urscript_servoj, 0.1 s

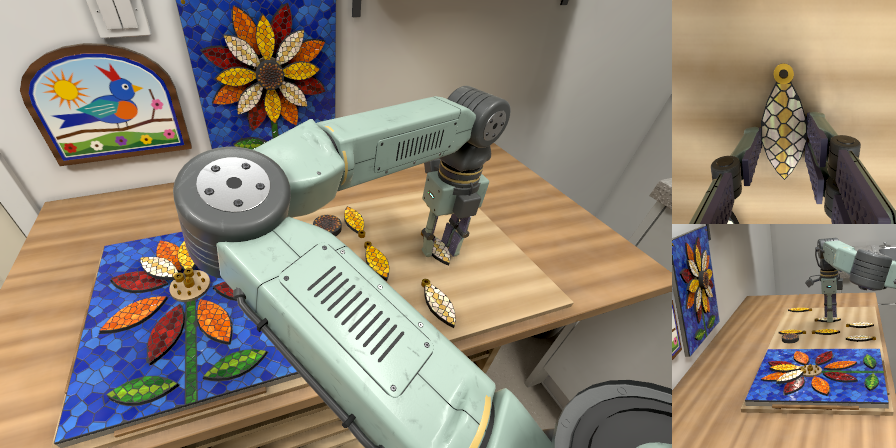R joints -39 108 84 114 72 88 -75, 639 -151 33, 0 0 -100, -1 -100 0, 36. Torso joints 579. Base. Camera 243 180 485, 72 -24 -65, -31 -95 1
servoj([-0.6835, 1.8787, 1.4702, 1.9852, 1.2515, 1.5353, -1.3046])
rq_move(179)
set_torso([0.579])
set_base([0.000, 0.000, 0.0000])

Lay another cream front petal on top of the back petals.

servoj([-0.6907, 1.8965, 1.4410, 1.9718, 1.2237, 1.5575, -1.2931])
rq_move(192)
set_base([0.000, 0.000, 0.0001])
